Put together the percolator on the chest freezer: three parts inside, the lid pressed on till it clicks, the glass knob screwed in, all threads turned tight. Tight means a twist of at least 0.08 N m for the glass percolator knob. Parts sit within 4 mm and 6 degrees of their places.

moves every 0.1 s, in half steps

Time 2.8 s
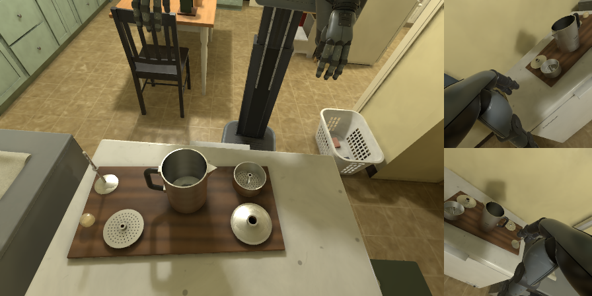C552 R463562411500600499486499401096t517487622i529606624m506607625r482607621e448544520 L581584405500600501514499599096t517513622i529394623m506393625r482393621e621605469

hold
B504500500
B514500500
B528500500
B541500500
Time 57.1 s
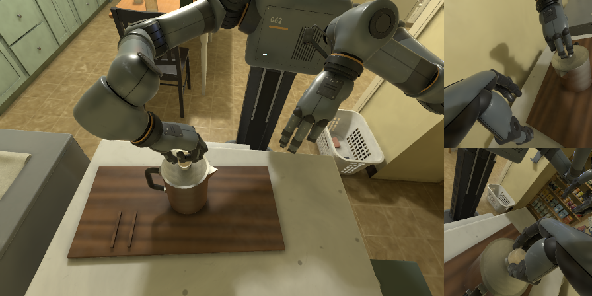C552 R485605327500600500592500539026t517529623i526571624m506573624r487540563e455574400 L548586331500600500554500584060t517492623i527415625m506415624r487460566e645573363

Rt501508498i500497499m500495499
Rr500500497
hold
Ri500497500r500501497
hold
hold
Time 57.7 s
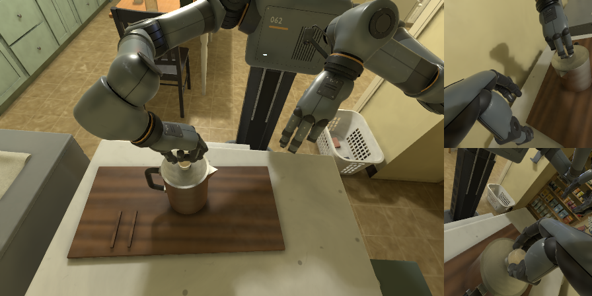C552 R485605327500600500592500539027t517529623i526571624m506573624r487541558e455574400 L548586331500600500554500584060t517492623i527415625m506415624r487460566e645573363

R503500503500518500500r500501499
R503500503500536500500
R501502504500552500500
R501502504500562500500r500501499
R503502503500568500500e463492564
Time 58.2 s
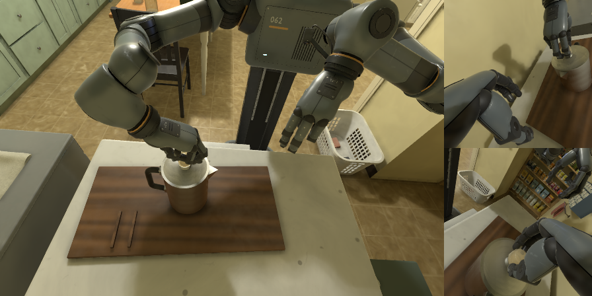C552 R486605328500600500600500503027t517529623i526571624m506573624r487542557e449575409 L548586331500600500554500584060t517492623i527415625m506415624r487460566e645573363

R503504503500568500500t501511497i500496499m500495499
R503504503500568500500t501512497m500494499
R503504503500568500500t501514496i500495499m500493498
R503504503499568502500
R503504503499568502500i500495499e480462555
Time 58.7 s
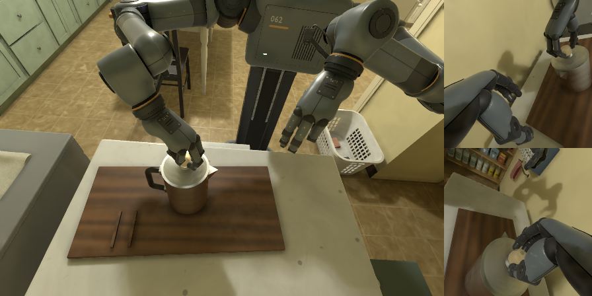C552 R486606328500600500585500448026t516529623i526570624m506573624r486543557e441570425 L548586331500600500554500584060t517492623i527415625m506415624r487460566e645573363

R504504501500568500500
R504504501500568500500
R504504501500568500500
R504504501500568500500
R504504501499568502500
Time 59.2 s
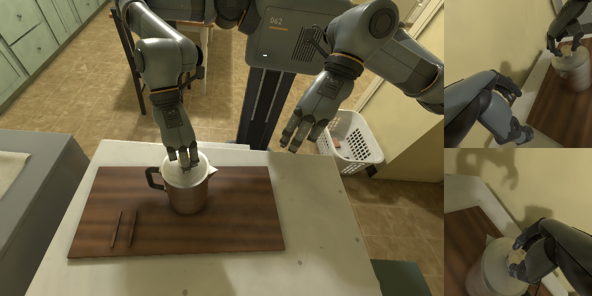C552 R487606328501600500531500405026t516529623i526570624m506573624r486543557e439563433 L548586331500600500554500584060t517492623i527415625m506415624r487460566e645573363

R504504501501568503500
R504504499502568501500
R504504499502568501500
R503504499501570503500t503513497m500492498
R503504497501570503500
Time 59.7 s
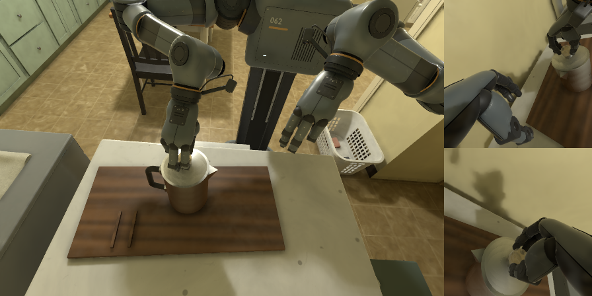C552 R488606328501600500468500405026t516530623i526571624m506574624r486543557e441569426 L548586331500600500554500584060t517492623i527415625m506415624r487460566e644573362

R503504497501568503500
R503504497501566503500
R501504498501558503500
R501504498502546501500t502509498m500494499
R503502499502526501500t501503500i500498500m500498500
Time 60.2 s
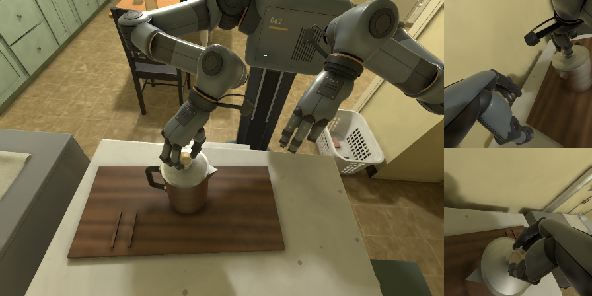C552 R488606327501600499423500436026t517530623i526571624m506574624r486543557e447575412 L548586331500600500554500584060t517492623i527415625m506415624r487460566e644573362

Rt500499500i500501500m500501500
Rt500499500m500501500
R500500500t500498500i500502500m500502500
Rt500498500i500502500m500502500
R500498500502498501500t500496500i500504500m500504500
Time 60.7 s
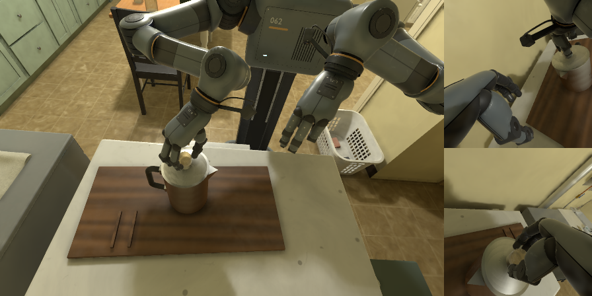C552 R488606327500600500421500439031t517528623i526573624m506577624r486543557e448576411 L548586331500600500554500584060t517492623i527415625m506415624r487460566e645573363

R496498501502484501500e491488514
R492498499500466500500t500494500i500501500m500502500r500499502
R494500500500438500500t500493500m500499500r500498506
R497500501501412498500m500497500r500497507
R499498502499400497500m500496500r500498506e469460576
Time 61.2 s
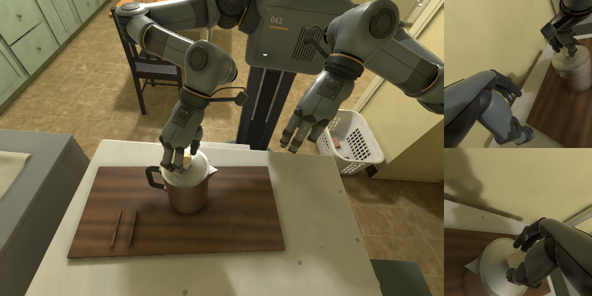C552 R487606327500600501455501411041t516520623i526576624m506579624r487541561e442571421 L548586331500600500554500584060t517492623i527415625m506415624r487460566e645573363

R499498504499398497500t500498500r500500505
R499498502499400497500m500499500
R498496499499402497500
R498498499499404497500r500500501
R498498499499404497500t500501500i500499500m500499500
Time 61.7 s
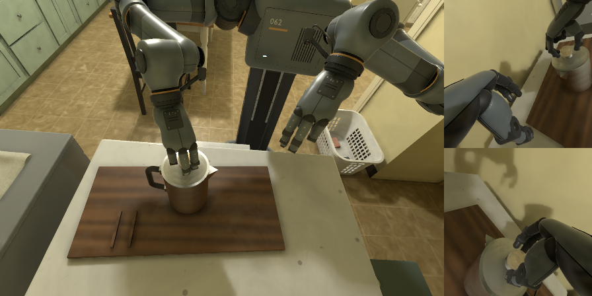C552 R487606328499600501544501410041t516518623i526576624m506576624r487540566e439565431 L548586331500600500554500584060t517492623i527415625m506415624r487460566e644574362

R498498499499400497500t500505500i500496500m500495500
R498498499501400498500
R501500498501410498500i500496500m500495500
R503500499501428498500t500503500i500496500m500495500
R502498501501456498500t500503500i500496500m500495500
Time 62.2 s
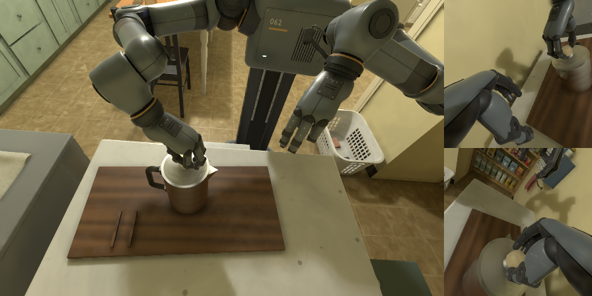C552 R487606327500600500596500472031t516522623i526571624m506570624r487540567e444573417 L548586331500600500554500584060t517492623i527415625m506415624r487460566e644574362

R501498503502482501500t500499500i500496500m500495500
Ri500496500m500498500
Ri500496500m500501500
Rt501503500i500501500m500499500
Rt501509499i500498500m500496499r500500498
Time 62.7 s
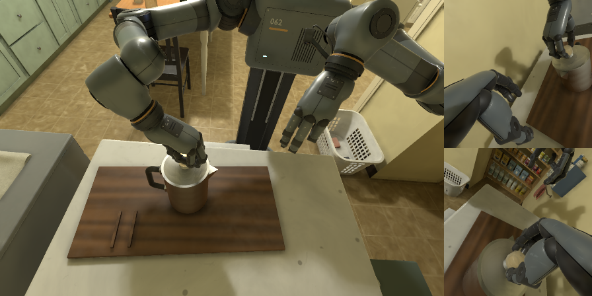C552 R487606328500600500598500480029t517522624i525568625m506568625r487540567e445573415 L548586331500600500554500584060t517492623i527415625m506415624r487460566e644574362

Rt501511498i500497499m500494498r500500497
Ri500495499
Rt501510498i500495498m500494498r500500497
R498500499r500500497
hold
Rr500500497
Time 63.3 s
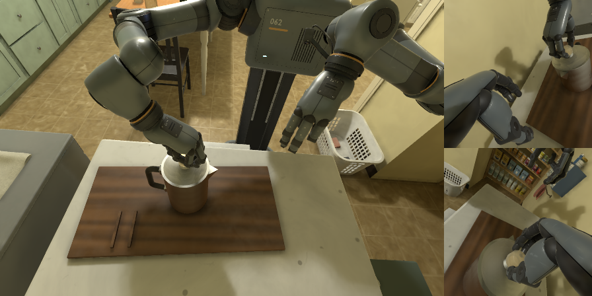C552 R487606328500600500598500480027t517524623i525567624m506567625r487540561e445574414 L548586331500600500554500584060t517492623i527415625m506415624r487460566e644574362

hold
hold
R500500500500510500500t500509498m500494498r500501497
R500506500500532500500
R498510499500556500500
R497514501499578502500t501511498i500494499m500493498r500501499
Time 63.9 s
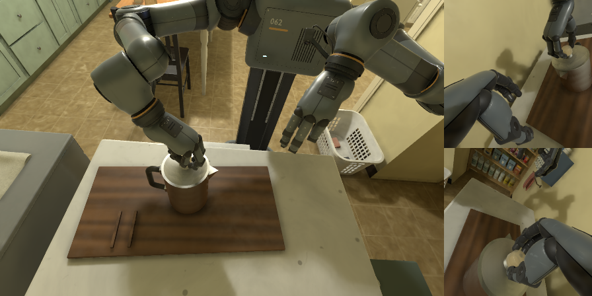C552 R487606327500600500591500458027t517524623i525567624m506567624r487541557e443572420 L548586331500600500554500584060t517492623i527415625m506415624r487460566e644574362

R497514501499592502500t501513498
R499514502500598500500t501514497i499493499m500492497r500501499
R499514502501598498500
R499516502503598499500
R500516500502590501500
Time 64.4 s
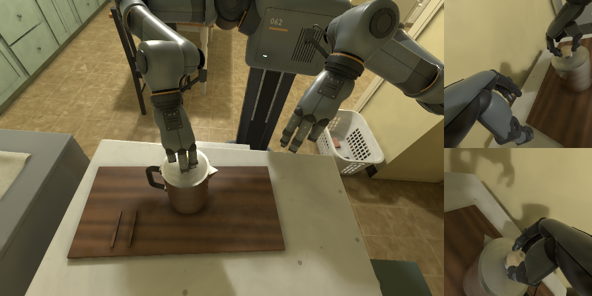C552 R487606327500600500524500403026t516525623i525567624m506567624r486542556e439565431 L548586331500600500554500584060t517492623i527415625m506415624r487460566e644574362

R500514500500572500500
R499516502500558500500
R499516502502552501500
R499516502504552501500
R497516501504552501500
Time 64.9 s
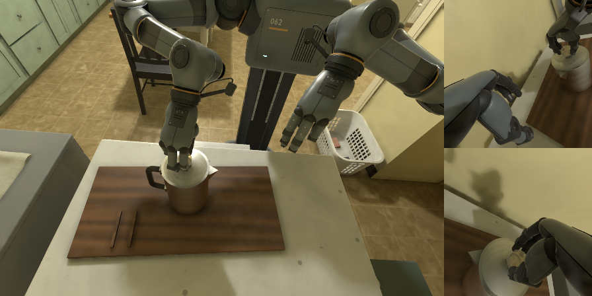C552 R487607327500600499468499405026t515525623i525567624m506568624r486542556e441570425 L548586331500600500554500584060t517492623i527415625m506415624r487460566e644574362

R497516501502552501500
R497516501502554501500
R497516501502554501500t505513497
R498500499500494500500
Rt508514497
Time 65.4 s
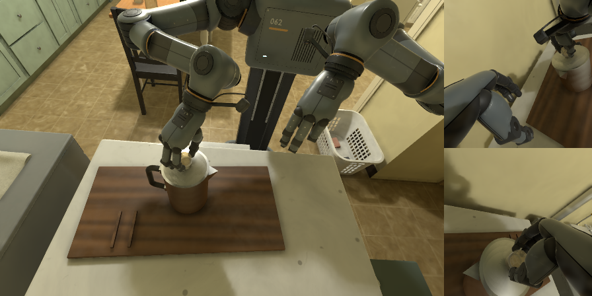C552 R487607327500600499435499424026t513524623i525566624m506568624r486542556e444574418 L548586331500600500554500584060t517492623i527415625m506415624r487460566e644574362

R497500501500486500500
Rt502515497m500493498
hold
Rt501512498i500495499m500495499
Rt501505499i500498499m500498499
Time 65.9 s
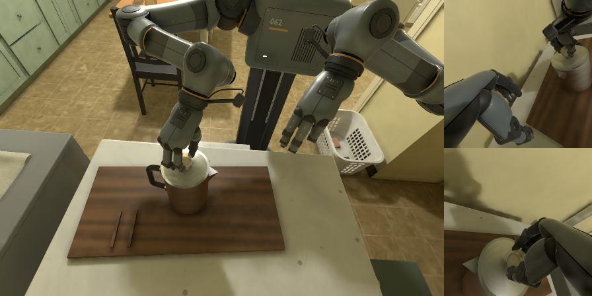C552 R487607326500600499445499416027t517523623i525567624m506566624r486542556e443574420 L548586331500600500554500584060t517492623i527415625m506415624r487460566e644574362

Rt501500500i500501500m500500499
Rt501499500i500501500m500501500
Rt500498500i500502500m500502500
R502500501t500498500i500502500m500503500
Rt500495500i501506500m500506500r500500501
Rt500496500m500506500r500499505
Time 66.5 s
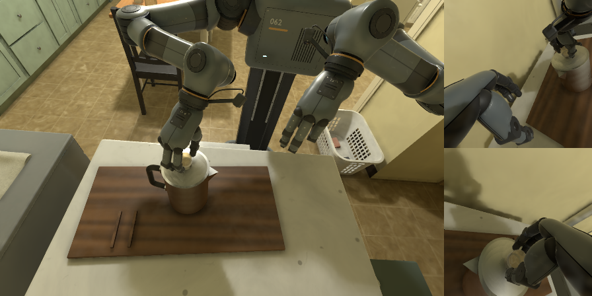C552 R487607326500600499445499416036t518519623i526572625m506572624r486542557e443574419 L548586331500600500554500584060t517492623i527415625m506415624r487460566e644574362

Rt499499500r500497506
Ri500502500r500498507
Rr500499506
hold
hold
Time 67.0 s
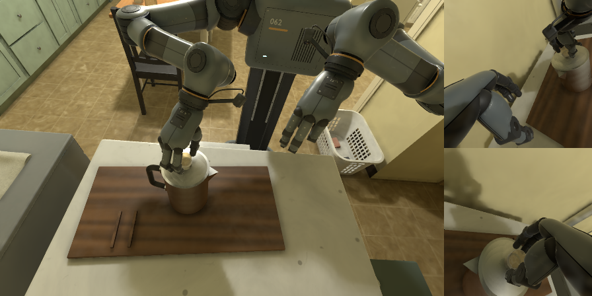C552 R487607326500600499445499416039t517519623i526575625m506575624r487540566e443574419 L548586331500600500554500584060t517492623i527415625m506415624r487460566e644574362

R500476500500496500500r500500501
R498452499500490500500t500497500i500503500m500503500
R486440498500486500500t500491500i501509500m500509500
R470442495500482500500t500490500i501510500m500510500
R444444490500482500500
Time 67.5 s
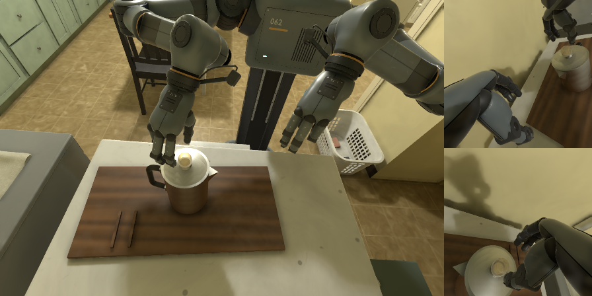C552 R482594326500600499456499410056t517511624i527583625m506583624r487540566e442569422 L548586331500600500554500584060t517492623i527415625m506415624r487460566e644574362

R424446488502482501500
R412448486502482501500e491460535
R410452486500482500500e495464530
R410456486498482499500e496478524
R410462486500482500500
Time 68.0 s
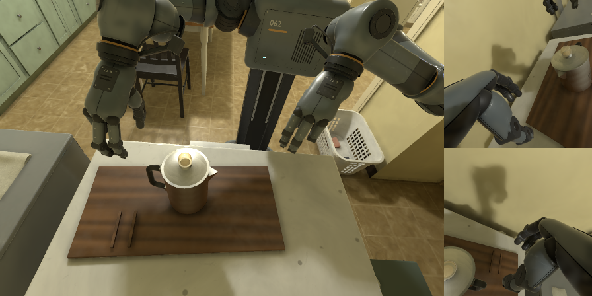C552 R459581322500600500472500404060t517509623i527585625m506585624r487540566e440561429 L548586331500600500554500584060t517492623i527415625m506415624r487460566e644574362

R414474487499482502500
R428490489499482502500
R449510494500484500500
R470520495500488500500
R486516498
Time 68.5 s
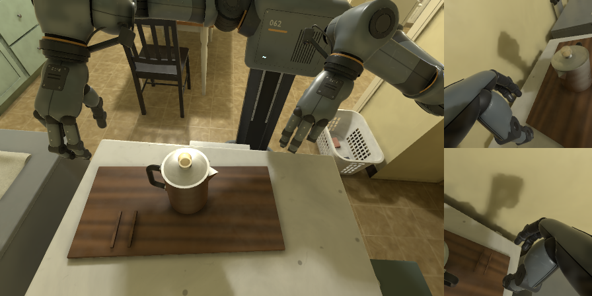C552 R444582320500600500486500401060t517509623i527585625m506585624r487540566e440561430 L548586331500600500554500584060t517492623i527415625m506415624r487460566e644574362

hold
hold
hold
hold
hold
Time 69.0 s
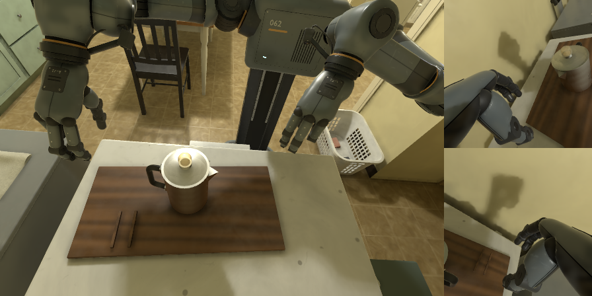C552 R444582320500600500485500401060t517509623i527585625m506585624r487540566e440561430 L548586331500600500554500584060t517492623i527415625m506415624r487460566e644574362

hold
hold
hold
hold
hold
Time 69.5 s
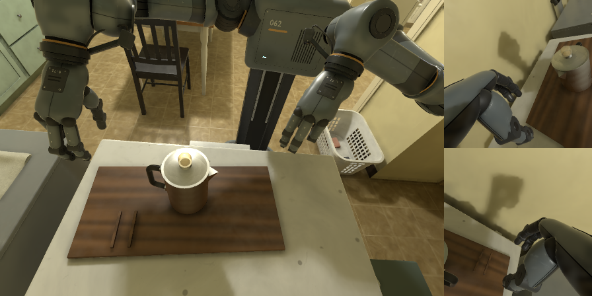C552 R444582320500600500485500401060t517509623i527585625m506585624r487540566e440561430 L548586331500600500554500584060t517492623i527415625m506415624r487460566e644574362

done
